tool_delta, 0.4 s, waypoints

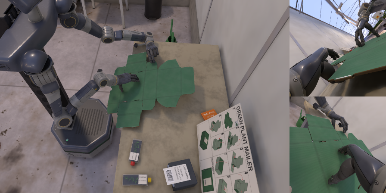R -87 1099 823, 33 94 5, 75 -29 60, 96, tips 14 -12 123, 21 106 124, 4 107 125, -13 107 122, -28 104 102. L 69 1072 994, 28 49 -82, 10 84 54, 66, tips 15 -7 125, 24 -87 125, 7 -87 125, -10 -40 66, -21 -39 59. Base. Camera 1119, 1 83 55, 100 -1 0

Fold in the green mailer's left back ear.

R499501502499499500500t502499500i500500500m500499500r500500500l500500500 L505490514500500500501t500500500i500500500m500500500r500500500l500500501 B500500500
